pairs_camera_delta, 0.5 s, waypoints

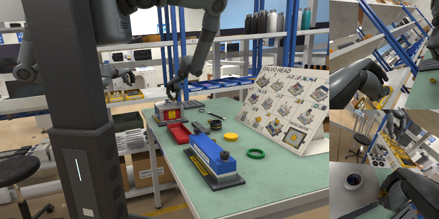R 55 -72 1216, 9 96 27, -84 -7 54, 16, tips 15 30 123, 25 61 123, 6 64 124, -13 40 60. L -202 -164 1247, 35 62 70, -33 78 -53, 12, tips 16 -32 123, 25 -61 124, 6 -61 125, -13 -40 67. Base. Camera 377, -8 -96 -28

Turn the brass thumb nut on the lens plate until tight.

R: position x=-1 y=-1 z=+4 rotation rx=+5.9 ry=+64.6 rz=+18.4 grip=-12 thumb thumb_x=+4 thumb_y=+5 thumb_z=-1 index index_x=+0 index_y=+2 index_z=+1 middle middle_x=+0 middle_y=-3 middle_z=-1 ring ring_x=+0 ring_y=+1 ring_z=-3 | L: position x=-1 y=-1 z=+1 rotation rx=-0.1 ry=+0.1 rz=+0.2 grip=-1 thumb thumb_x=+0 thumb_y=+0 thumb_z=+0 index index_x=-1 index_y=+1 index_z=+0 middle middle_x=+0 middle_y=+0 middle_z=+0 ring ring_x=+0 ring_y=+0 ring_z=+0 | base forward=+0 left=+0 turn_left=+0.0
